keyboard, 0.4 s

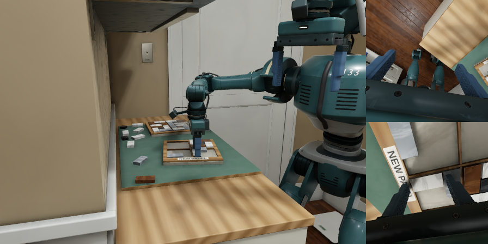R 48 349 931, 1 100 0, -6 0 100, 68. L 248 62 552, 0 100 0, -64 0 77, 110. Base. Camera 398, 0 25 97, 100 1 0

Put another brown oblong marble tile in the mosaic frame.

R> a2 r14 s2
